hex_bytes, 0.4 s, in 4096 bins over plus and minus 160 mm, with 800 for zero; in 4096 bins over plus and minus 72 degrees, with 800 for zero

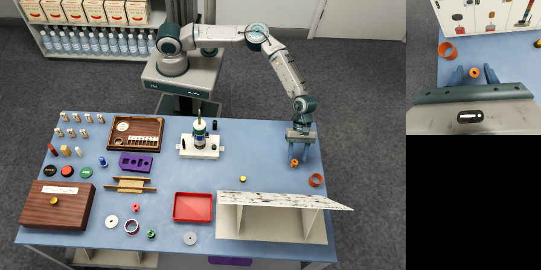R 386 1165 630, -3 79 -62, -100 0 5, 48. Base. Camera 1234, 0 84 54, 100 0 0

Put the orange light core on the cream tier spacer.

6EB8009338008008008F6800800800
